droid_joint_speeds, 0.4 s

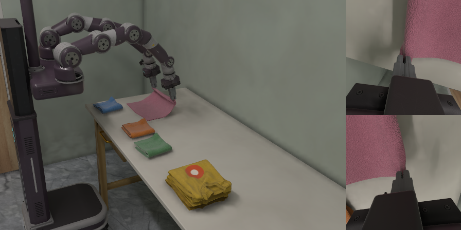R joints -5 73 -5 67 -1 33 -86, 636 -144 881, 20 1 -98, 98 2 20, 3. L joints -12 61 26 42 -4 40 -74, 626 83 878, 19 1 -98, -98 -2 -19, 4. Torso joints 773. Base. Camera -290 -1797 1648, 44 79 -42, 88 -48 3

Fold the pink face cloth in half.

[0.00, 0.01, 0.00, -0.02, 0.00, 0.01, 0.00, 0.98, 0.00, 0.03, -0.02, -0.02, 0.00, 0.01, 0.00, 0.94, 0.000, 0.000, 0.000, 0.000]
